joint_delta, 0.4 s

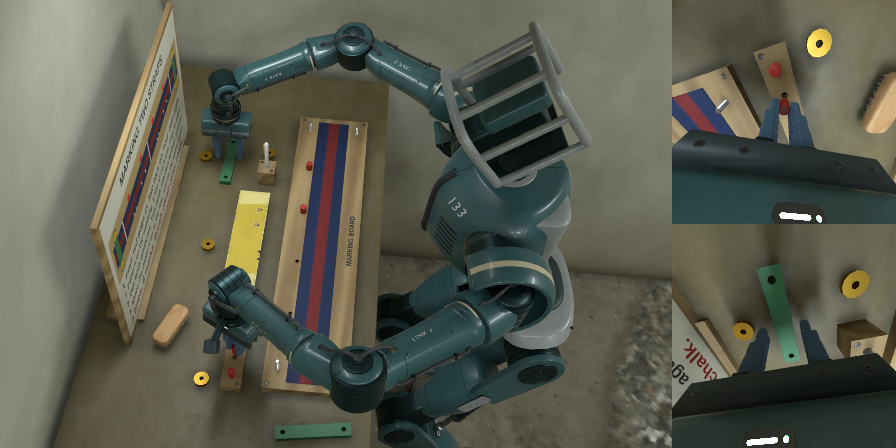R joints 97 39 -113 60 -76 76 -68, 584 -340 838, 0 0 -100, -100 8 0, 41. L joints 96 37 -104 84 96 -80 102, 527 199 856, 0 0 -100, 83 -56 0, 13. Torso joints 315. Base. Camera 398 1006 2262, -4 -62 -78, -100 0 5

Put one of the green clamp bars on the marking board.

R477496499490496480496460 L538447506562525484610487 T499 B500500500
